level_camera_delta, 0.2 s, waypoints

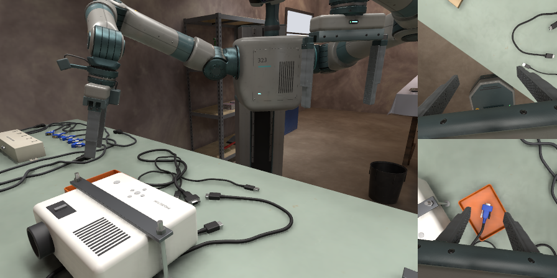R -305 212 637, -26 96 -5, -20 0 98, 72. L 272 101 560, 0 100 0, -100 0 -7, 128. Camera 1137, -1 30 95, 100 4 0

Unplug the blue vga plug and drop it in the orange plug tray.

R500501500500500500500 L487510504500500500483
